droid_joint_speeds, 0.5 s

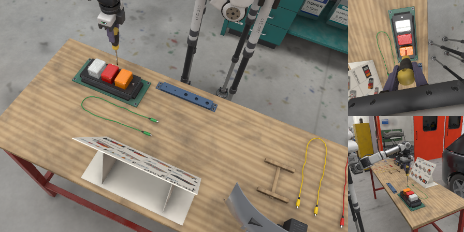R joints 95 112 -78 80 -70 105 85, 575 -428 315, -1 0 -100, -99 10 1, 31. Torso joints 671. Base. Camera 1334 -111 1106, -52 -4 -86, -20 98 8

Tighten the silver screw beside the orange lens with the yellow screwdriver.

[0.02, -0.14, 0.03, 0.44, -0.04, -0.12, -0.10, 0.81, -0.001, 0.000, 0.000, 0.000]
